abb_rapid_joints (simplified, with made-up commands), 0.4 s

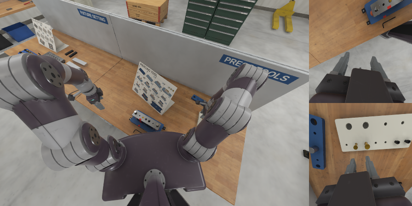R joints 43 30 39 98 2 13 63, 305 -416 111, 0 1 -100, -95 32 0, 31. L joints 20 2 24 112 0 42 -94, 359 296 314, 1 0 -100, -96 -28 -1, 66. Torso joints 856. Base. Camera 9 -7 866, 50 -4 -86, -9 -100 0
T_ROB_R: MoveAbsJ [43.2,30.2,38.9,98.1,2.3,13.3,63.0], v10, fine, tool0;
T_ROB_R: g_MoveTo 31.5;
T_ROB_L: MoveAbsJ [20.0,2.4,23.8,111.7,0.2,41.6,-93.8], v10, fine, tool0;
T_ROB_L: g_MoveTo 66.0;
Set_torso [856.3];
Set_base [0.0,0.0,0.0];

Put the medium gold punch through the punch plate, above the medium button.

T_ROB_R: MoveAbsJ [47.1,35.1,37.4,92.5,-1.0,14.9,64.8], v100, fine, tool0;
T_ROB_L: MoveAbsJ [19.9,2.4,23.8,111.7,0.1,41.6,-93.6], v10, fine, tool0;
Set_base [0.0,-0.1,0.0];
